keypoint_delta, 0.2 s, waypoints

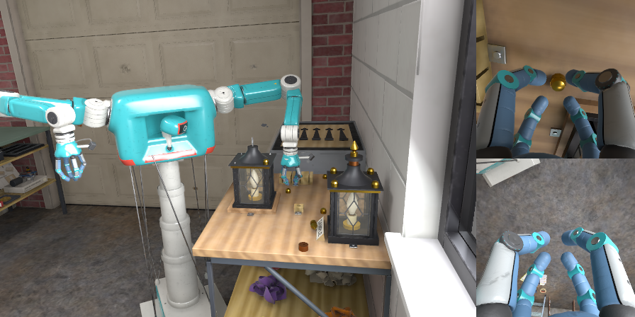R -599 419 1237, 0 100 0, -72 0 -69, 22, tips 0 -18 123, 18 0 124, 0 18 124, -17 0 123. L 194 594 1526, 1 100 1, 68 0 -73, 32, tips 0 24 122, 23 0 122, 0 -22 122, -22 0 122. Base. Camera 645, -2 30 95, 100 6 0

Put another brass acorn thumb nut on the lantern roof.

R500500500497500497503500503t500499499i500500500m500500500r500500500 L493501498500499511501499488t500495498i493500497m500508497r508500497 B500500500
